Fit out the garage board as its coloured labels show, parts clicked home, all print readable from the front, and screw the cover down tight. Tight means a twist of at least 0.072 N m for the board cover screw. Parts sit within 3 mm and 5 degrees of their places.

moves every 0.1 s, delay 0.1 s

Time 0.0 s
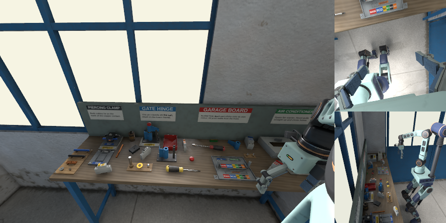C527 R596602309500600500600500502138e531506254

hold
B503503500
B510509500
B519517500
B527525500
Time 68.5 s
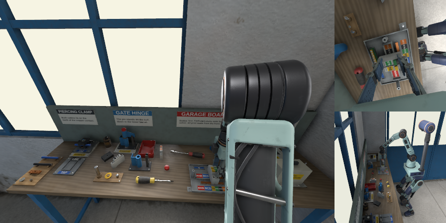C528 R566640356500600501496501400044e534514294

hold
hold
hold
hold
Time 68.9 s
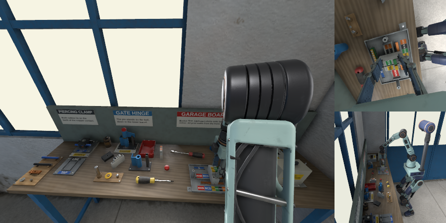C527 R566639356500600501496501400053e534514294

R498478500499495500500
R494456501499488500503
R478451503500480500500
R460460506500473500500
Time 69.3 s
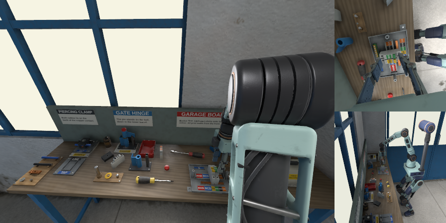C527 R562624357500600500513500401056e533511286

R445475508500470500500
R438488509500470500500
R436496510499470500500
R436499510499470500500
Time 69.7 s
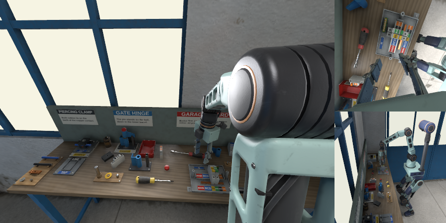C527 R537617361501600500555500417056e530509281

R435500510500470501500
R435501510500471501500
R436501510500471501500
R436500511500470501500e479508514
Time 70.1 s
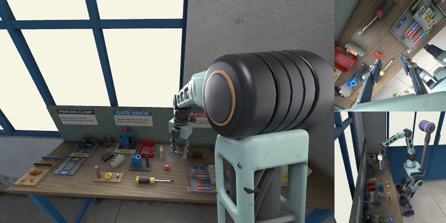C527 R511617365501600500583499444056e525511284

R436499510500470501500
R436500510500471501500
R436500511501471501500
R436500511501471500500
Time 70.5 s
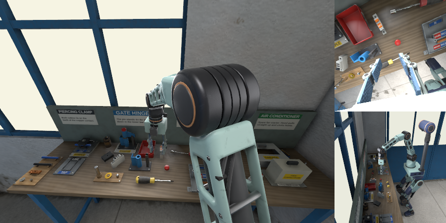C527 R480617369500600500600500491056e513516293

R435500510500470500500
R436501510500471501500
R437501510500471501500
R435502510500470501500
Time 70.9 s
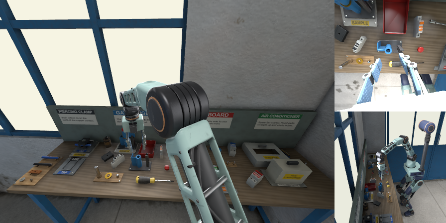C527 R451617374501600499593500536056e501527304

R437510510501471501500
R442519509501471501500
R459532507501473501500
R475539505500476501500
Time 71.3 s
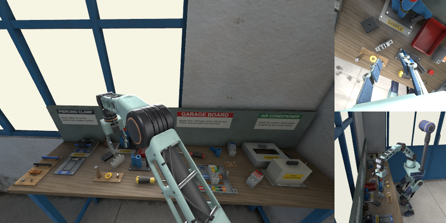C527 R428625377501600500569500572056e488544313

R489528503500485501500
R496511502
hold
R500500500
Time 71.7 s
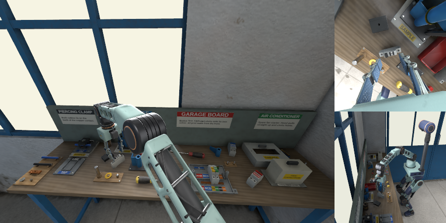C527 R425633378500600499559500581056e485548316

hold
hold
R499513501
R498525502501501500500
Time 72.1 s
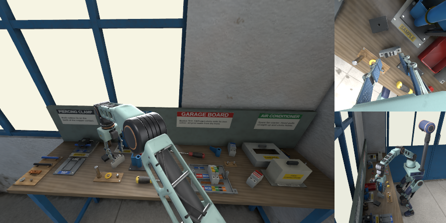C527 R424634378500600500559500580056e485549316

R499527502
R500518501
R500509500
hold
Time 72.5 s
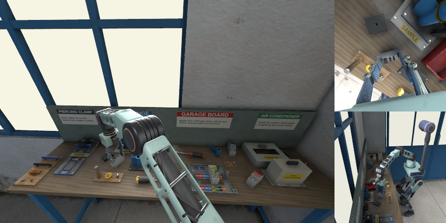C527 R424643378500600500560500580056e484551317

hold
R500500500500500500477
hold
hold
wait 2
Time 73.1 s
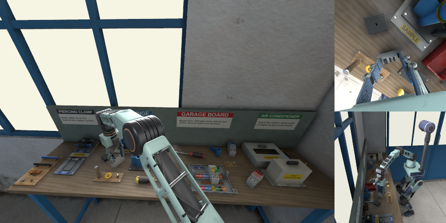C527 R424643378500600500560500580051e484551317

hold
hold
hold
hold
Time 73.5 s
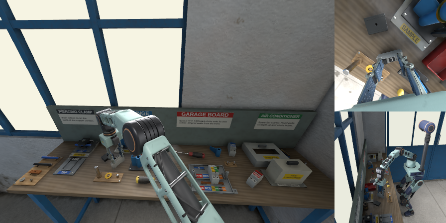C527 R424643378500600500560500580044e484551317

hold
R500484500
R500466500
R500449500
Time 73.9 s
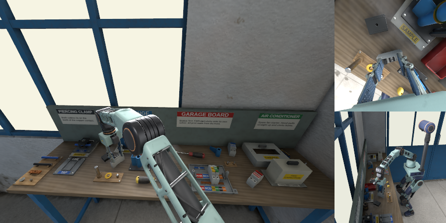C528 R424639378500600500560500580044e485550316

R502442499500499500500
R513440497500496500500
R527445495500494500500
R543461494499494500500
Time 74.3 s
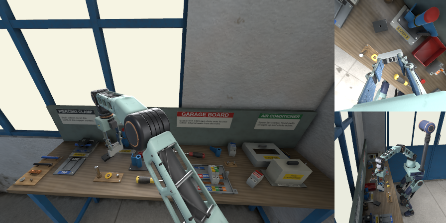C527 R430612377500600501556499583044e490540312

R555476493499494500500
R563489491499493499500
R564496489499493499500
R563499490499493499500
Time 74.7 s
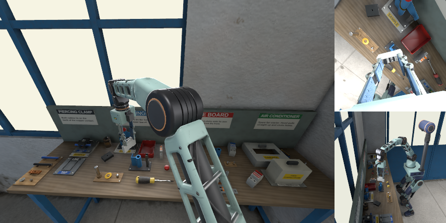C527 R455605374499600501547500588044e508523303

R563500490500494499500
R563500490500494499500
R563499490499493500500
R563499490499493500500
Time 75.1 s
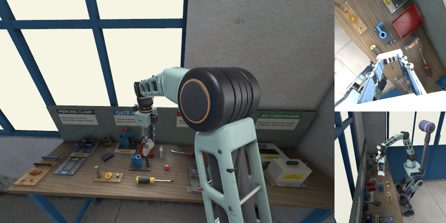C527 R483605369499600501538500593044e522514292

R562500490499494499500
R563500490499494499500
R562500491500493499500
R563500491500493499500
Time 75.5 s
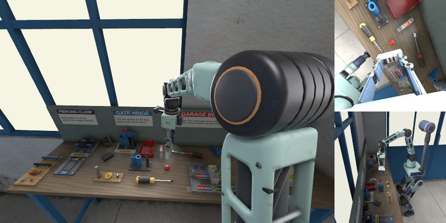C527 R507605366499600500530500595044e528510284

R563499490500494499500
R562499490499494500500
R562500490499493499500
R563501491500493499500
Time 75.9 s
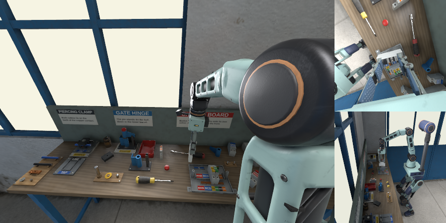C527 R535605362499600500520500598044e534508277

R562502491500493499500
R561508491500493500500
R556517492500494500500
R542530494500494499500
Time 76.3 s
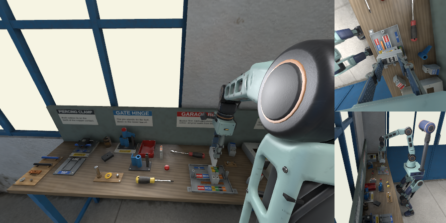C527 R562608358499600500510500600044e538508277

R524536496500494499500
R510527498
R503511499
hold
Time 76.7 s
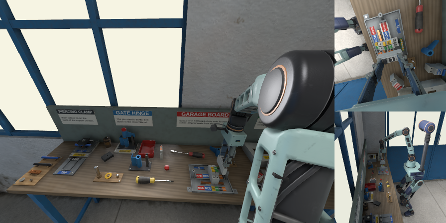C528 R571620356499600500504500600044e542510282

hold
hold
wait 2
R500517501
R499534501
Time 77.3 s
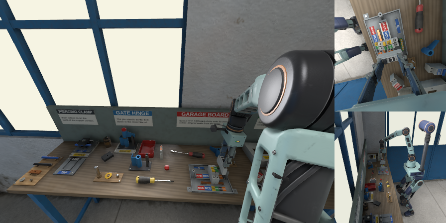C527 R571620356500600500504500600044e543511284

R499540501
R499534500
R499522499
R499509500
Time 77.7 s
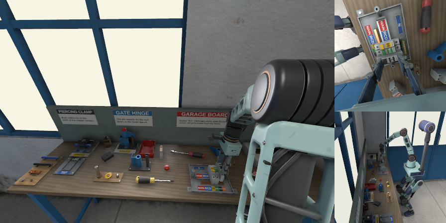C527 R571636356499600500504500600044e545513291

R500502500
hold
hold
hold
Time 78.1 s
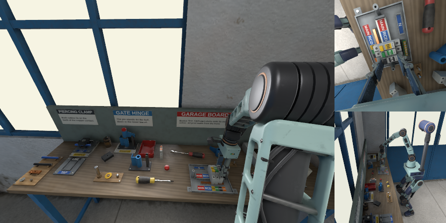C527 R571638356499600500504500600044e545514291

hold
R499500500
R499503500
R500505500
R500504500
hold
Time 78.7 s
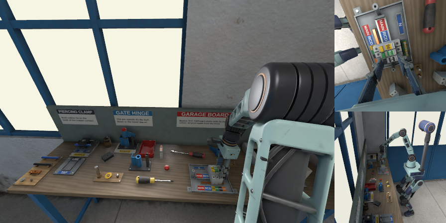C527 R571639356500600500504500600044e545514292

hold
R500504500500500499500
R500508500501500499500
R500515500
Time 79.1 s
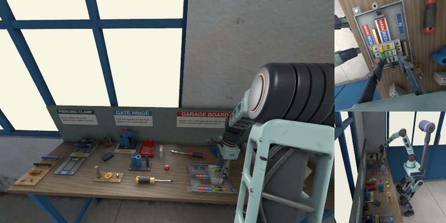C527 R571639357500600500504500600044e545514292

R500521500
R500521500
R500521500
hold
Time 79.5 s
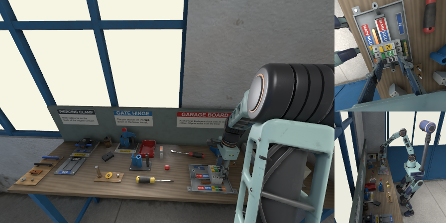C527 R571640357500600501504499600044e546514294

hold
R500510500
R500500500
R500497500
hold
